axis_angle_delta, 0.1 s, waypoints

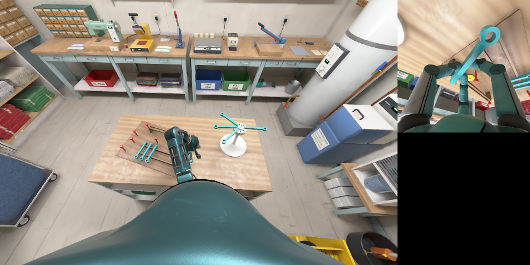R 493 72 948, 21 2 -98, -8 100 1, 21, tips 0 -14 152, 19 11 153, -19 11 153. Base. Head 3 55. Camera 102 4 1682, 58 3 -82, 5 -100 0

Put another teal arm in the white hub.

position: 2.5 -9.9 6.0; rotation: -0.13 0.30 0.94 24.3; gripper: 0.6; thumb: 0.0 0.5 -0.3; index: -0.2 -0.2 0.0; middle: 0.3 -0.2 -0.1
base: 0.0 0.0 0.0
head: 0.1 0.0
